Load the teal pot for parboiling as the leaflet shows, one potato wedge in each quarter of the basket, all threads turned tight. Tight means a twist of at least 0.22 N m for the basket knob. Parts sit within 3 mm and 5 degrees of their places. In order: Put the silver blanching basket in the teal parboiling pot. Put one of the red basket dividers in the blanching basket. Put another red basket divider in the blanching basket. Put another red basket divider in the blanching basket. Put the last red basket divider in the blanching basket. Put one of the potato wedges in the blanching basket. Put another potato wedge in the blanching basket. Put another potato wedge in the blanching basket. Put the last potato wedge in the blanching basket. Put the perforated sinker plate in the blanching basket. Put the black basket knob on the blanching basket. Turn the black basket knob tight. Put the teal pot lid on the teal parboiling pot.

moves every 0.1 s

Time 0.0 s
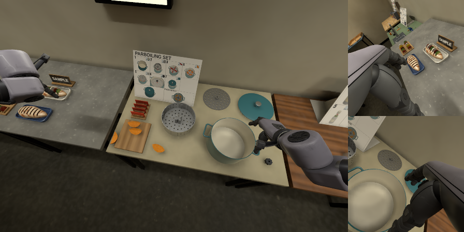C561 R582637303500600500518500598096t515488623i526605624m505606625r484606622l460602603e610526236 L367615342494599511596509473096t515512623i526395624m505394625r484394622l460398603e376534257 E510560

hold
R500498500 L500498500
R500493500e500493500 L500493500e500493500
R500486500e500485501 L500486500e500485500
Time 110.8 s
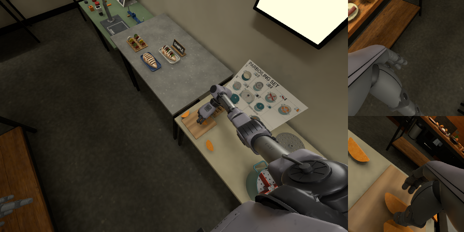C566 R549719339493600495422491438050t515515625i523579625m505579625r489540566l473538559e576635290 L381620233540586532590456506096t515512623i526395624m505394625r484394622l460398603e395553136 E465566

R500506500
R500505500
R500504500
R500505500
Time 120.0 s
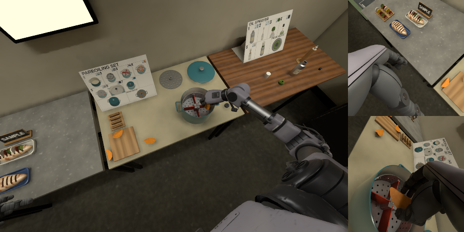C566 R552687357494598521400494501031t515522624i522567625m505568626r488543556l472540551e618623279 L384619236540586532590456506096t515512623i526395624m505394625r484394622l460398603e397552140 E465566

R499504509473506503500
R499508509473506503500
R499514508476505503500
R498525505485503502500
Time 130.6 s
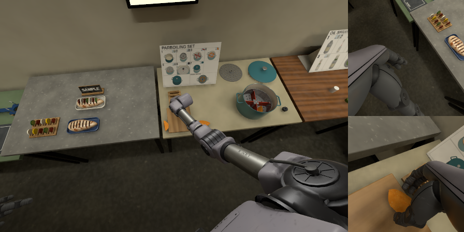C566 R506725365508599486451516586049t515515624i523579625m505579626r489540566l473538559e542641283 L385622236540586532590456505096t515512623i526395624m505394625r484394622l460398603e397555139 E465566

Ri500495500
Rt500504500i500495500m500494500
Rt500504500i500495500m500494500
Ri500495500m500494500
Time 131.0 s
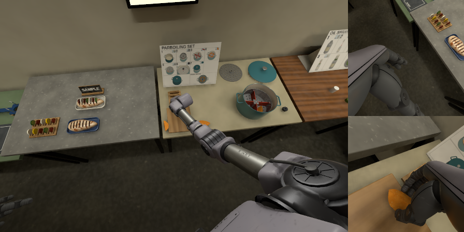C566 R506725365508599486451516586035t515521624i523572625m505571626r489540566l473538559e542641283 L385622236540586532590456505096t515512623i526395624m505394625r484394622l460398603e397555139 E465566

Rt500504500i500495500m500494500
Rt500504500i499495500m500494500
Rt500501500i499495500m500499500
Rt500502500i500499500m500498499
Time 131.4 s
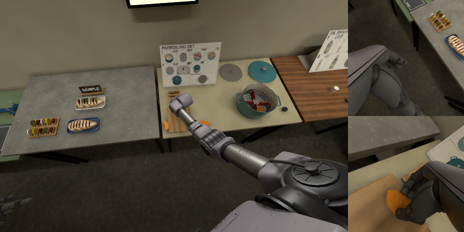C566 R506725365508599486451516586028t515523625i522567626m505566626r489540566l473538559e542641283 L385622236540586532590456505096t515512623i526395624m505394625r484394622l460398603e397555139 E465566

Rt501510498i500496499m500495498r500500499l500500499
Rt502519495i499493497m500491496r500500497l500500497
Rt502523494i499490497m500489496
Rt501516496i499493498m500492497r500500497l500500497
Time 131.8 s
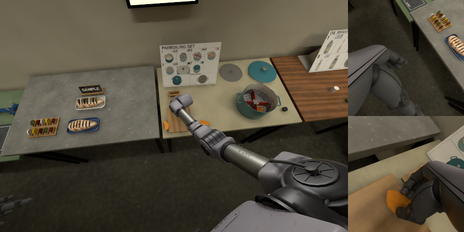C566 R506725365508599486451516586025t515525624i522566625m505565625r489540563l473538557e542641283 L385622236540586532590456505096t515512623i526395624m505394625r484394622l460398603e397555139 E465566

Rt501509498i500496499m500495498r500500497l500500498
Rt500504499i500502500m500498499l500501498
Rr500501499
hold
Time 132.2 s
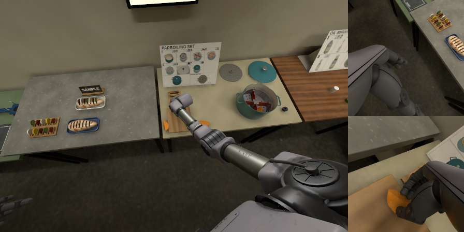C566 R506725365508599487451516586023t515526624i522564624m505564625r489540561l473538554e542641283 L385622236540586532590456505096t515512623i526395624m505394625r484394622l460398603e397555139 E465566

R500502499
R500497499
R500486499r500500501l500500501
R504473501502500500500t500505499i500499500m500497499
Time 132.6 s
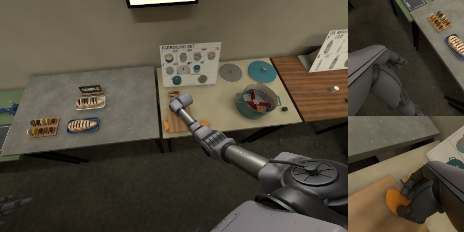C566 R506722365508599486451516586021t515528624i522564624m505564625r489541561l473539555e543642281 L385622236540586532590456505096t515512623i526395624m505394625r484394622l460398603e397555139 E465566

R510463502506502499500t500505499i500498500
R522460501512506498500t501507499i500496500m500495499r500500499
R534464501518510498500t501508498m500494498l500500499
R542469502522512498500t501509498i500495499m500492498r500500498
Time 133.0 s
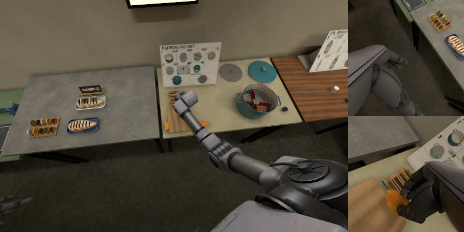C566 R514706366510600502458502591019t515529624i522563625m505564625r488541561l473539555e553649270 L384622236540586532590456505096t515512623i526395624m505394625r484394622l460398603e397555139 E465566

R545470503525513498500t501511497i500494498m500491497
R547472503524514497500t501512497i499493498r500501499l500501499
R552474502522516497500t501514496m500490496r500501499
R556478502519517498500t501515496i499493498r500501499l500501499
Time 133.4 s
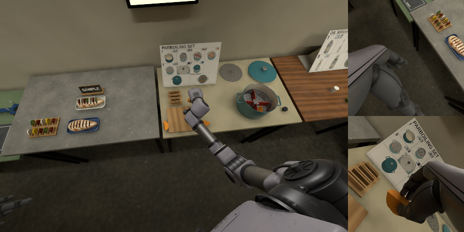C566 R536693368518593533478471593018t515529624i522562625m505563626r488542559l472539554e569652257 L384622236540586532590456505096t515512623i526395624m505394625r484394622l460398603e397555139 E465566

R557484502516517499500t502517495i499492498m500489495r500500498l500500499
R560489503512518499500
R561494502508518500500t502519494i499491497m500487494r500500499l500500498
R561497502505518501500t503520494i499490497r500501499
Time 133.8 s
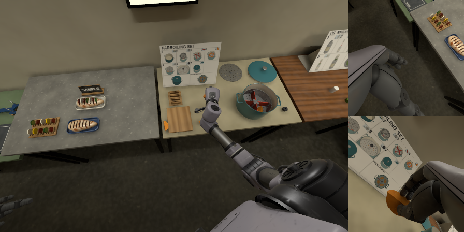C566 R561688369528586543501455589018t515530624i522562625m505563626r488542557l472539552e586650255 L384622236540586532590456505096t515512623i526395624m505394625r484394622l460398603e397555139 E465566

R562499501502519502500
R563500501499520504500
R564501500497520506500
R563501499494519509500
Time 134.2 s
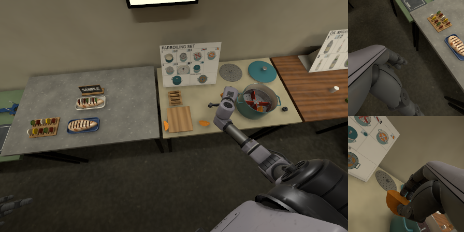C566 R588688369533588534529456585017t515530624i522561625m505563626r488543557l472540551e602644259 L385622236540586532590456505096t515512623i526395624m505394625r484394622l460398603e397555139 E465566

R563502499492519513500
R560502499490518516500
R554503497488516518500
R549503496486514520500
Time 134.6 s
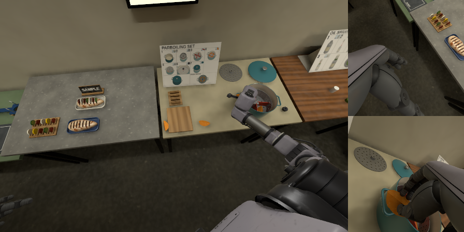C566 R613689367518597515558477579017t515530624i522561625m505563626r488543557l472540551e621628267 L384622236540586532590456505096t515512623i526395624m505394625r484394622l460398603e397555139 E465566

R546503496486513521500
R542506497486512521500
R539511497487512520500
R530518498491509515500
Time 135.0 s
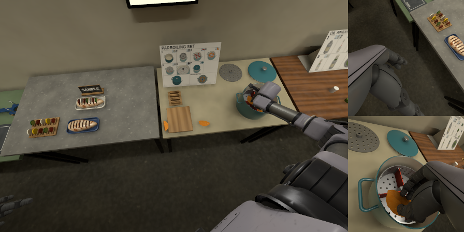C566 R630693365488599494573513568017t515530624i522561625m505563626r488543557l472540551e633607276 L385622236540586532590456505096t515512623i526395624m505394625r484394622l460398603e397555139 E465566

R516528499496505507500
R503535498498502502500
R499538498
R499533500
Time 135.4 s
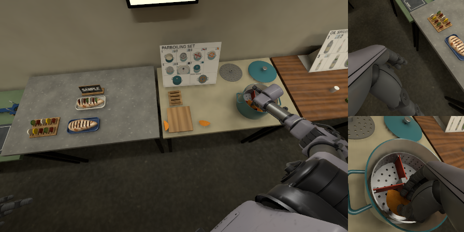C566 R634706364480598491574521563017t515530624i522561625m505563626r488543557l472540551e624620277 L385622236540586532590456505096t515512623i526395624m505394625r484394622l460398603e397555139 E465566

R499529500
R498520500
R499510500
R500503500
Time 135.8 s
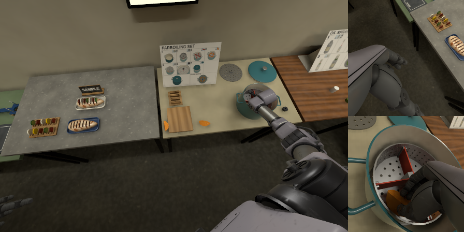C566 R634715364481598491574521563017t515530624i522561625m505563626r488543557l472540551e616627278 L384622236540586532590456505096t515512623i526395624m505394625r484394622l460398603e397555139 E465566

hold
Rm500486494r500500499l500501499
hold
Rt502515496i499493498m500489496
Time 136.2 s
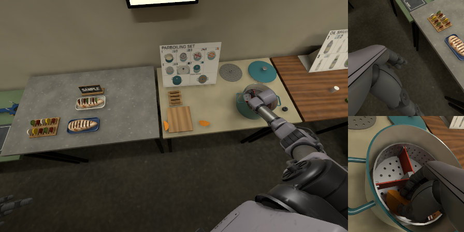C566 R634715364481598491575520563017t515530624i522561625m505563626r488543556l472540550e616627278 L385622236540586532590456505096t515512623i526395624m505394625r484394622l460398603e397555139 E465566

Rt501505499i500498499m500496498l500499501
R500499500t500499500i500501500m500501500r500500501
hold
Rt500499500i500501500m500501500
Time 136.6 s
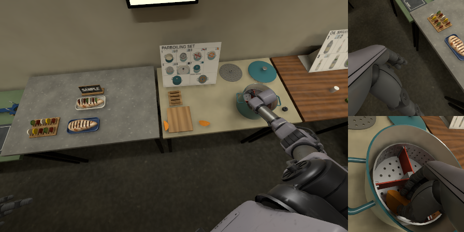C566 R634715364481598491575520563020t515529624i522563625m505564626r488543556l472539551e616627278 L385622236540586532590456505096t515512623i526395624m505394625r484394622l460398603e397555139 E465566

Rt500499500i500502500m500502500
Rt500495500i501506500m500506499r500498504l500499504
Rt500495500i501507500m500506499r500499505l500498505
Rt500497500r500499505l500498505
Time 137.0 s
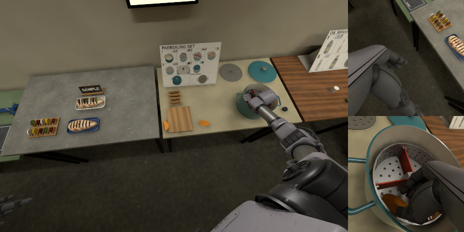C566 R634715364481598491575520563028t515525624i522568625m505569625r488541560l473538555e616627278 L385622236540586532590456505096t515512623i526395624m505394625r484394622l460398603e397555139 E465566

Ri500502500m500501500r500499505l500499504
Rr500499504l500500503
Rr500499503
hold
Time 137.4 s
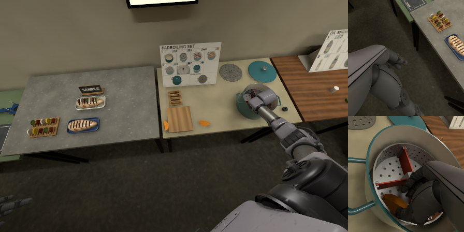C566 R634715364481598491575520563031t515524624i523570625m505570625r489540566l473537559e616627278 L385622236540586532590456505096t515512623i526395624m505394625r484394622l460398603e397555139 E465566

hold
R500497500
R500486500
R501472500
R501461500500499500500
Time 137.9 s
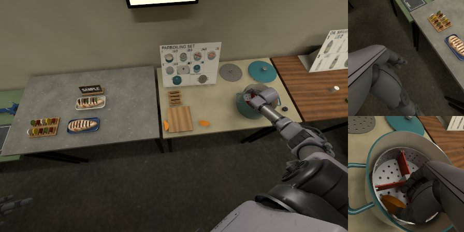C566 R634709364481598491575520563031t515524624i523570625m505570625r489540566l473538559e622623276 L384622236540586532590456505096t515512623i526395624m505394625r484394622l460398603e397555139 E465566

R497457501500498499500
R483464503502493495500
R467472506505486490500
R456484507506481486500
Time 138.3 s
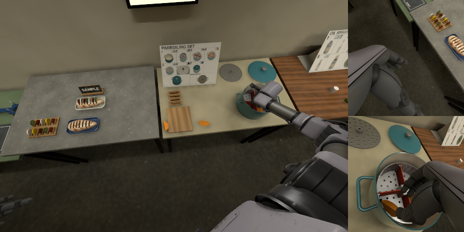C566 R627693366490599494569511572031t515524624i523570625m505570625r489540566l473538559e632610276 L385622236540586532590456505096t515512623i526395624m505394625r484394622l460398603e397555139 E465566

R452493508507479484500
R449496509508478483500
R449497508508477483500
R448497507507477484500
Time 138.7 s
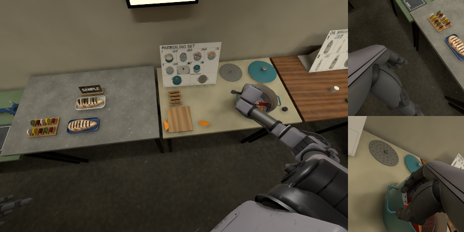C566 R608690370515599505543489590031t515524624i523570625m505570625r489540566l473538559e620627270 L385622236540586532590456505096t515512623i526395624m505394625r484394622l460398603e397555139 E465566

R447498505507476485500
R445499502506475486500
R444499499504473487500
R443499496502473490500
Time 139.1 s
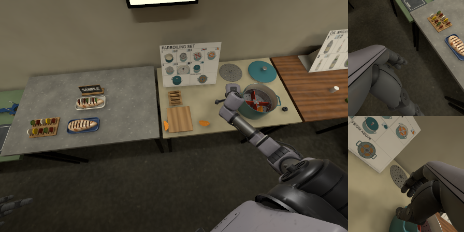C566 R585689371531593521503477597031t515524624i523570625m505570625r489540566l473538559e605640264 L385622236540586532590456505096t515512623i526395624m505394625r484394622l460398603e397555139 E465566

R444500493500473492500
R443500490499472493500
R443500488497472494500
R443500487496472495500
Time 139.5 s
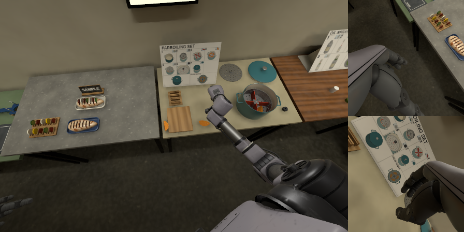C566 R561689368531589532462480591031t515524624i523570625m505570625r489540566l473538559e593647259 L385622236540586532590456505096t515512623i526395624m505394625r484394622l460398603e397555139 E465566

R442500486495472496500
R443501485494472496500
R443502484493471496500
R445505483492472496500
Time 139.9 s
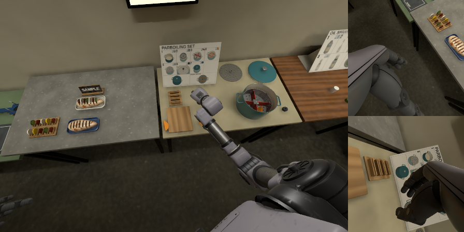C566 R536689362523590537428491569031t515524624i523570625m505570625r489540566l473538559e579651257 L385622236540586532590456505096t515512623i526395624m505394625r484394622l460398603e397555139 E465566

R448507481491473496500
R450510478489473497500
R453512476488473497500
R456515475486474496500
